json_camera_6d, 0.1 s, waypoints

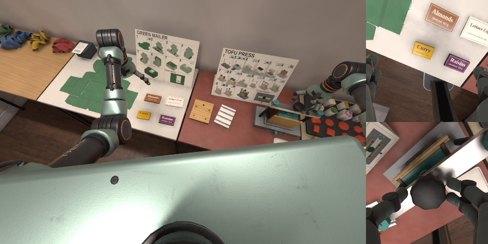R 595 -83 705, 0 39 92, 62 72 -31, 53, tips 0 -35 145, 12 35 146, -12 35 147. L -252 -192 699, 0 40 92, 99 -10 4, 126, tips 0 75 145, 12 -74 147, -12 -74 147. Base. Camera 832, 0 -39 -92
{"right": {"position": [0.595, -0.083, 0.705], "rotation": [0.782, -0.573, 0.245, 0.623, 0.718, -0.309], "gripper": 0.053, "thumb": [0.000, -0.035, 0.145], "index": [0.012, 0.035, 0.146], "middle": [-0.012, 0.035, 0.147]}, "left": {"position": [-0.252, -0.192, 0.699], "rotation": [-0.112, -0.913, 0.393, 0.994, -0.103, 0.044], "gripper": 0.126, "thumb": [0.000, 0.075, 0.145], "index": [0.012, -0.074, 0.147], "middle": [-0.012, -0.074, 0.147]}, "base": [0.000, 0.000, 0.000]}

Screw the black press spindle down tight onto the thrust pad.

{"right": {"position": [0.595, -0.083, 0.705], "rotation": [0.781, -0.573, 0.247, 0.624, 0.717, -0.310], "gripper": 0.056, "thumb": [0.000, -0.036, 0.145], "index": [0.012, 0.036, 0.146], "middle": [-0.012, 0.037, 0.147]}, "left": {"position": [-0.252, -0.192, 0.699], "rotation": [-0.112, -0.913, 0.392, 0.994, -0.103, 0.043], "gripper": 0.126, "thumb": [0.000, 0.075, 0.145], "index": [0.012, -0.074, 0.147], "middle": [-0.012, -0.074, 0.147]}, "base": [-0.001, 0.000, 0.000]}
